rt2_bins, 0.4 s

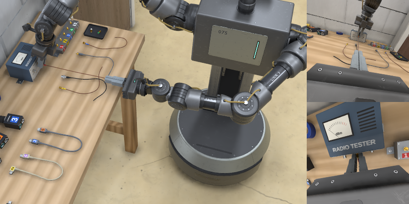R 414 -719 50, 13 -24 -96, -99 -1 -14, 8. L 412 -439 47, 2 -100 -1, -100 -2 -1, 0. Camera 1408 38 1358, -58 -17 -80, -29 96 0

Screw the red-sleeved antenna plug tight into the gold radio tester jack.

0 126 128 127 129 37 127 244 127 127 128 128 128 128 248
